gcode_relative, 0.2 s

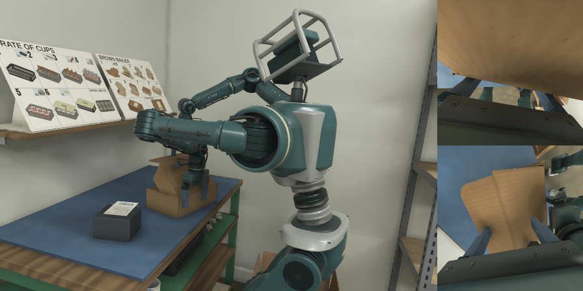R 500 -17 213, 8 0 -100, -100 3 -8, 84. L 378 40 64, -1 0 -100, -1 -100 0, 110. Base. Camera -321 973 518, 53 -82 -19, -83 -55 6

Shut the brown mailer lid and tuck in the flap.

T1 G91 G1 X11.6 Y0.2 Z-12.4 A0.2 B7.9 C-0.1 S81.1
